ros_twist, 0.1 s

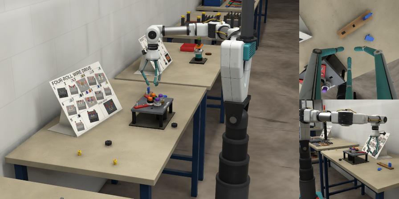R 587 -350 123, 0 1 -100, -81 -59 0, 39, tips 0 -26 199, 22 14 200, -21 13 200. Base. Camera -435 1847 927, 40 -85 -35, -90 -43 -1

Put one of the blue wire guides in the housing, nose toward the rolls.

twist: {linear: {x: -0.012, y: -0.168, z: -0.122}, angular: {x: -0.01, y: -0.02, z: 0.42}}
gripper: {position: 0.039}
thumb: {thumb_x: 0.000, thumb_y: 0.000, thumb_z: 0.000}
index: {index_x: 0.000, index_y: 0.000, index_z: 0.000}
middle: {middle_x: 0.000, middle_y: 0.000, middle_z: 0.000}
cmd_vel: {linear: {x: 0.000, y: 0.000}, angular: {z: 0.00}}
